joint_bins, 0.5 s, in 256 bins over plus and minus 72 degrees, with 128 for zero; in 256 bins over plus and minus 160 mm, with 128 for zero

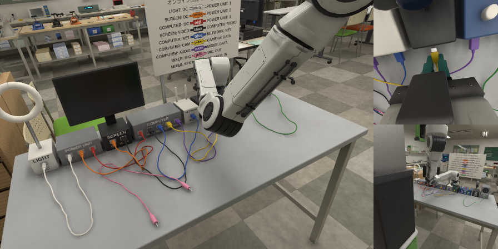R joints -48 31 70 91 -25 -90 -25, 818 -59 849, 22 0 -98, -1 -100 0, 16. Torso joints 552. Base. Camera 38 461 1371, 76 -37 -53, -48 -88 -7

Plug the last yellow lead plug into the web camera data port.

133 130 125 124 127 129 127 0 128 128 128 128
